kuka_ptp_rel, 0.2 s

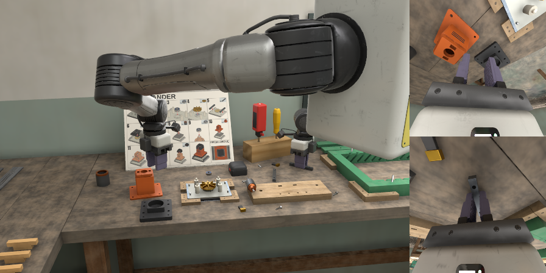R joints 70 48 -113 88 76 -53 29, 489 -325 17, 1 1 -100, 31 -95 0, 11. L joints 81 30 -110 73 90 -64 -36, 605 217 119, 0 0 -100, -99 -17 0, 32. Torso joints 486. Base. Camera -354 673 564, 79 -53 -32, -56 -83 -2

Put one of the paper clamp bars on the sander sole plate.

R: PTP_REL {A1 0.28, A2 0.22, A3 0.06, A4 0.41, A5 0.03, A6 -0.30, A7 0.08}
R: GRIP(0.2)
